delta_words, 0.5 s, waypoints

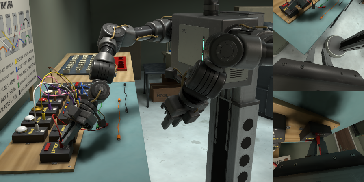R -246 472 957, -52 63 -58, 74 0 -68, 12. L 92 355 827, -32 77 56, 87 0 50, 23. Base. Camera 536, 0 30 95, 100 1 0

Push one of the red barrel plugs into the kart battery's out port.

R left 1 tipaway 1 tipright 1 close 12 L left 2 down 1 near 2 tipaway 0 B500500500
